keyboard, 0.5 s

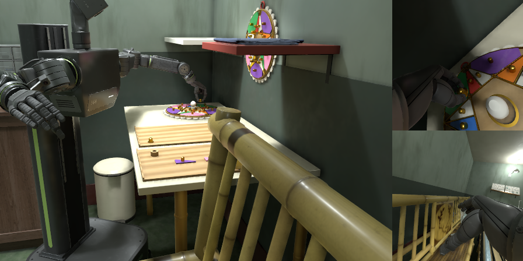R -262 178 609, 69 69 -20, 32 -54 -78, 81, tips 13 -10 103, 18 89 104, 3 90 105, -11 90 102, -24 88 86. L 27 372 1865, 0 100 -1, -97 0 -25, 10, tips 13 -27 104, 20 -51 105, 5 -50 105, -9 -35 51, -18 -33 47. Base. Camera 437, 0 29 96, 100 -1 0

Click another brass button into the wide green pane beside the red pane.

L> f6 x10
